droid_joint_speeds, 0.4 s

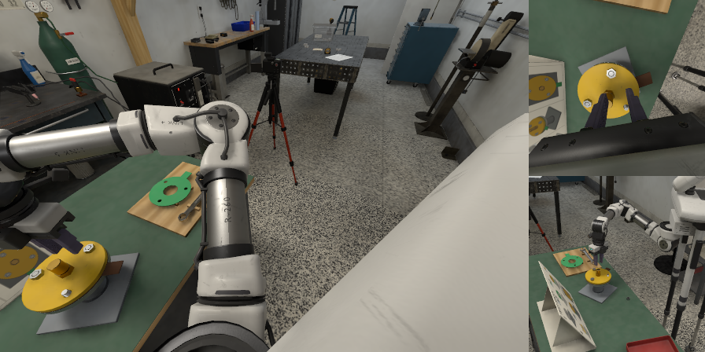R joints 36 110 -81 111 -68 91 113, 645 171 183, 0 0 -100, -59 -80 0, 32. Torso joints 679. Base. Camera 237 -49 575, 59 -43 -68, -59 -81 0

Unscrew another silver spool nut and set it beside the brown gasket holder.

[0.01, -0.09, -0.06, -0.11, -0.11, 0.02, 0.65, 0.71, -0.001, 0.000, 0.000, 0.000]
